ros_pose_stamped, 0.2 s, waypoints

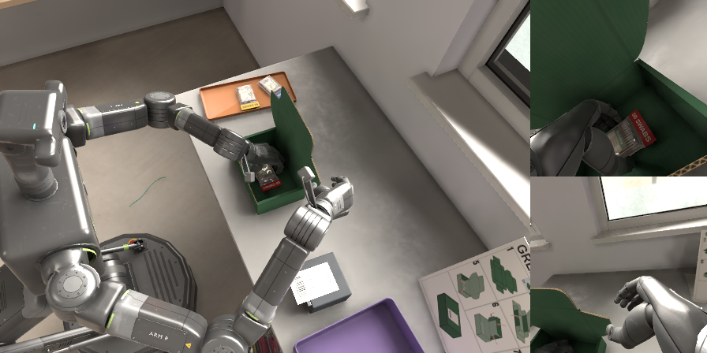R 677 -199 999, 13 70 -71, 98 -18 0, 38, tips 15 21 124, 21 73 125, 4 74 125, -13 74 121, -27 76 109. L 613 2 779, 0 0 -100, -100 4 0, 61, tips 15 -8 124, 21 -84 125, 4 -85 126, -12 -85 122, -28 -87 109. Base. Camera 350 -543 1817, 21 45 -87, 91 -41 1
right_pose: {position: {x: 0.6766, y: -0.1986, z: 0.9993}, orientation: {x: -0.711, y: -0.590, z: -0.295, w: 0.245}}
right_gripper: {position: 0.0375}
right_thumb: {thumb_x: 0.0148, thumb_y: 0.0209, thumb_z: 0.1243}
right_index: {index_x: 0.0210, index_y: 0.0732, index_z: 0.1252}
right_middle: {middle_x: 0.0044, middle_y: 0.0736, middle_z: 0.1249}
right_ring: {ring_x: -0.0128, ring_y: 0.0737, ring_z: 0.1213}
right_little: {little_x: -0.0275, little_y: 0.0759, little_z: 0.1091}
left_pose: {position: {x: 0.6125, y: 0.0020, z: 0.7793}, orientation: {x: 0.692, y: -0.722, z: -0.001, w: 0.001}}
left_gripper: {position: 0.0612}
left_thumb: {thumb_x: 0.0149, thumb_y: -0.0085, thumb_z: 0.1243}
left_index: {index_x: 0.0211, index_y: -0.0844, index_z: 0.1255}
left_middle: {middle_x: 0.0038, middle_y: -0.0850, middle_z: 0.1256}
left_ring: {ring_x: -0.0123, ring_y: -0.0852, ring_z: 0.1216}
left_little: {little_x: -0.0279, little_y: -0.0868, little_z: 0.1094}
base: {forward: 0.0000, left: 0.0000, turn_left: 0.000}

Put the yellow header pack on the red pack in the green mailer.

right_pose: {position: {x: 0.6767, y: -0.1985, z: 0.9993}, orientation: {x: -0.711, y: -0.590, z: -0.295, w: 0.244}}
right_gripper: {position: 0.0377}
right_thumb: {thumb_x: 0.0149, thumb_y: 0.0207, thumb_z: 0.1243}
right_index: {index_x: 0.0209, index_y: 0.0735, index_z: 0.1252}
right_middle: {middle_x: 0.0043, middle_y: 0.0742, middle_z: 0.1249}
right_ring: {ring_x: -0.0128, ring_y: 0.0736, ring_z: 0.1213}
right_little: {little_x: -0.0275, little_y: 0.0758, little_z: 0.1091}
left_pose: {position: {x: 0.6115, y: 0.0022, z: 0.7881}, orientation: {x: 0.692, y: -0.722, z: -0.001, w: 0.001}}
left_gripper: {position: 0.0610}
left_thumb: {thumb_x: 0.0150, thumb_y: -0.0088, thumb_z: 0.1243}
left_index: {index_x: 0.0211, index_y: -0.0846, index_z: 0.1255}
left_middle: {middle_x: 0.0038, middle_y: -0.0848, middle_z: 0.1248}
left_ring: {ring_x: -0.0123, ring_y: -0.0854, ring_z: 0.1216}
